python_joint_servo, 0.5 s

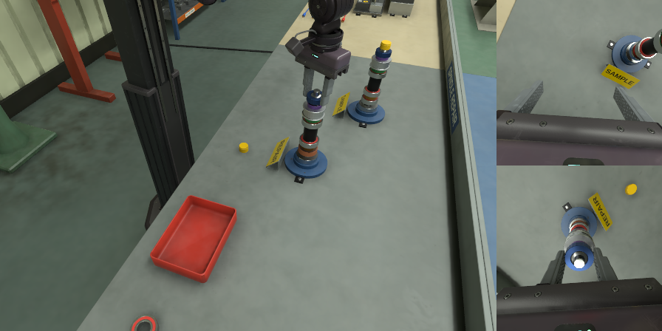R joints 88 16 -109 88 -71 -2 91, 465 -41 1047, 0 0 -100, -94 34 0, 42. L joints -18 -1 9 122 48 -83 -28, 379 365 1020, 30 17 -94, 50 -87 0, 110. Torso joints 945. Base. Camera 648 -691 1477, -35 61 -71, 88 48 -1
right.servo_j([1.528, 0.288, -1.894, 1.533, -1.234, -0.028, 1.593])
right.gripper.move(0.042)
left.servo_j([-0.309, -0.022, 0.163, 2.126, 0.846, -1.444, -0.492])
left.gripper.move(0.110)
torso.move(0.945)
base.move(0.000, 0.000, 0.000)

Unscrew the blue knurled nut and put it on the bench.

right.servo_j([1.664, 0.230, -2.079, 1.569, -1.087, 0.090, 0.582])
right.gripper.move(0.032)
left.servo_j([-0.309, -0.026, 0.164, 2.126, 0.845, -1.442, -0.494])
